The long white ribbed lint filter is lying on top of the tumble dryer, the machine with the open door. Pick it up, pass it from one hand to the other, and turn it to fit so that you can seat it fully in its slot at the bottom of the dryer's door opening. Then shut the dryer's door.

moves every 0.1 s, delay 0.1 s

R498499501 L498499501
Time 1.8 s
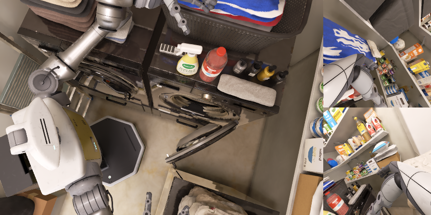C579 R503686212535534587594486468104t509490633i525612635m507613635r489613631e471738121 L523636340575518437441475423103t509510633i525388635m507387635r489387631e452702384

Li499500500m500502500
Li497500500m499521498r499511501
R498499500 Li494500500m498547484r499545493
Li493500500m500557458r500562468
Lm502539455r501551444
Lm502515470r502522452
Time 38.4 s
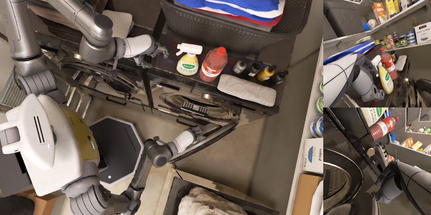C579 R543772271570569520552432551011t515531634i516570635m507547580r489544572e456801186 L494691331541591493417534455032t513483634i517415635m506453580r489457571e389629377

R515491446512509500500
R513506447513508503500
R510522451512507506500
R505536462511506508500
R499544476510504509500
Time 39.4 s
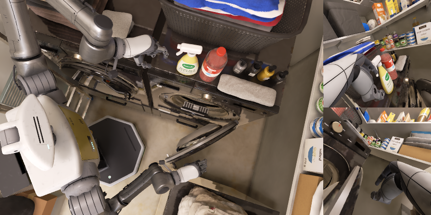C579 R548791240561572533572432515011t515531634i516570635m507547580r489544572e428801177 L494691330541591493417534455032t513483634i517415635m506453580r489457571e389629377

R496508501
hold
hold
hold
R496498507504499501500e502500498
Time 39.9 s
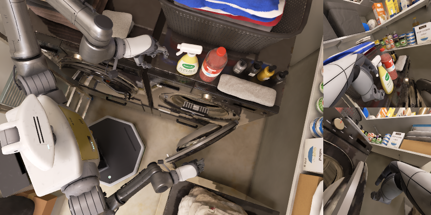C579 R546796240558574535575435513011t515531634i516570635m507547580r489544572e425801179 L494691330541591493417534455032t513483634i517415635m506453580r489457571e389629377

R492498514507497503500e502500499
R487498521509495504500
R483500527510493504500
R478502531509492504500
R475505535508491504500
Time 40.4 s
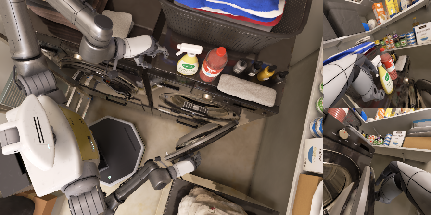C579 R540796250551571548577438511010t515532634i516570635m507547580r489544572e424801179 L494691330541591493417534455032t513483634i517415635m506453580r489457571e389629377

R474506536507491504500
R475507537506491505500
R477507538505491505500
R480506539504490504500
R485504541504490503500
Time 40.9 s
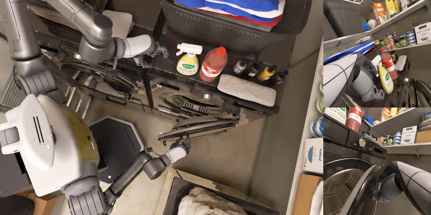C579 R527800270537569562580443516010t515532634i516570636m507547580r489544572e421802183 L494691331541591493417534455032t513483634i517415635m506453580r489457571e389629377

R489503543503490503500
R494501543503491503500
R498500539502492502500
R500500535502493502500
R502499530501494501500e527502511
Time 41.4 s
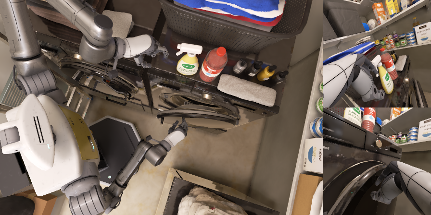C579 R523801292523567570579445526010t515532634i516570635m507547580r489544572e430804190 L494691331541591493417534455032t513483634i517415635m506453580r489457571e389629377

R503499525501495501500
R504499521501496501500
R503499519501497501500
R502498516501497500500
R501499509
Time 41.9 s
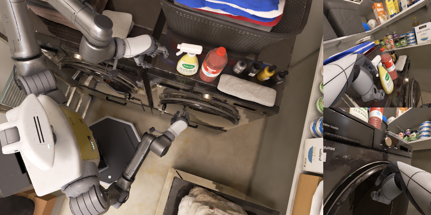C579 R524801305517566573578446531010t515532634i516570635m507547580r489544572e441805196 L494691331541591493417534455032t513483634i517415635m506453580r489457571e389629377

hold
hold
hold
hold
R500499499
R500499498
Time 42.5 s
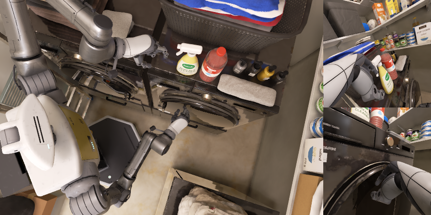C579 R525801306516566573578446532010t515532634i516570635m507547580r489544572e443805197 L494691331541591493417534455032t513483634i517415635m506453580r489457571e389629377

hold
hold
hold
R496495489t500497500i500503500
R493492477t499493500i500507500
R491489467t499491500i500509500
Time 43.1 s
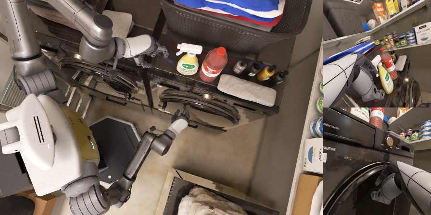C579 R524800305516566573578446532011t515531634i516570635m507547580r489544572e443805195 L494691331541591493417534455032t513483634i517415635m506453580r489457571e389629377

R491487465t499492500i500508500
R491487466
R491489469
R492491473
R493492478
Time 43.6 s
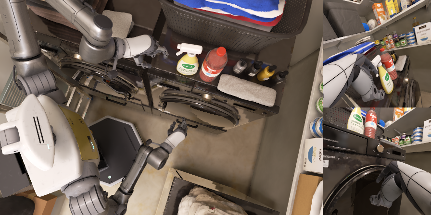C579 R520795288516566573578446532027t514521634i516581635m507547580r489544572e439802179 L494691330541591493417534455032t513483634i517415635m506453580r489457571e389629377

R496495487
hold
hold
hold
hold
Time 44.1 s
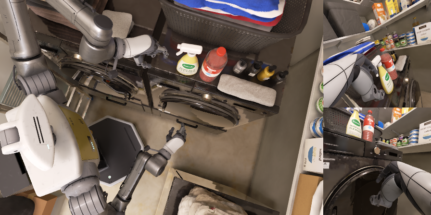C579 R519793282516566573578446532027t514521634i516581635m507547580r489544572e438799173 L494691330541591493417534455032t513483634i517415635m506453580r489457571e389629377

hold
hold
hold
hold
hold
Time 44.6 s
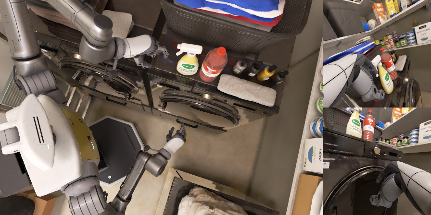C579 R519793282516566573578446532027t514521634i516581635m507547580r489544572e438799173 L494691330541591493417534455032t513483634i517415635m506453580r489457571e389629377

hold
hold
hold
hold
hold
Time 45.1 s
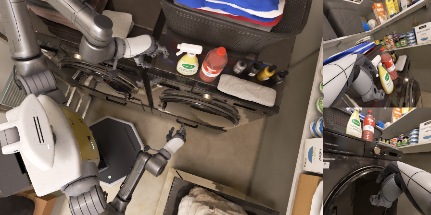C579 R519793282516566573578446532027t514521634i516581635m507547580r489544572e438799173 L494691331541591493417534455032t513483634i517415635m506453580r489457571e389629377

done
